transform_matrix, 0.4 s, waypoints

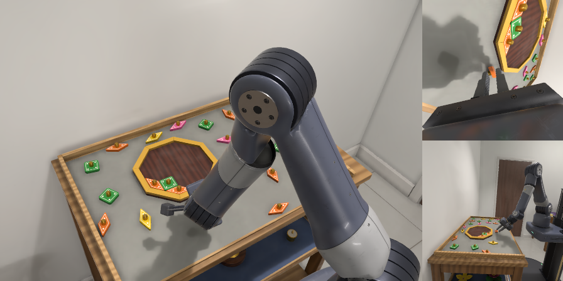R 478 75 49, 56 -35 -75, 80 0 60, 17. Base. Camera -41 414 831, 61 -41 -67, -53 -85 4
matrix: 0.214 0.798 0.564 0.478 0.937 -0.004 -0.350 0.075 -0.277 0.603 -0.748 0.049; gripper: 0.017
base: 0.000 0.000 0.000

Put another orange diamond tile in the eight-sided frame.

matrix: 0.215 0.798 0.564 0.489 0.937 -0.005 -0.350 0.067 -0.277 0.603 -0.748 0.034
